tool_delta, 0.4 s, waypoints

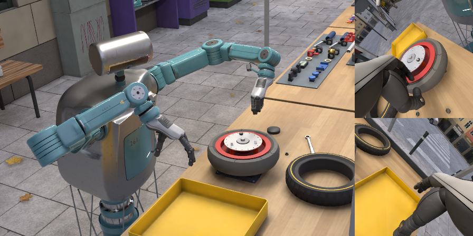R -68 754 1282, 0 100 0, 89 0 -45, 96, tips 15 -12 123, 21 106 124, 4 106 125. L 250 856 1749, 0 100 -1, 43 1 90, 10, tips 18 -29 107, 17 -65 108, 6 -43 74. Base. Camera 1020, -3 44 90, 100 8 0

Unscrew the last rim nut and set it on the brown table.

R500500500500500500500t500500500i500500500 L512454501500500573499i500500500m500500500 B500500500
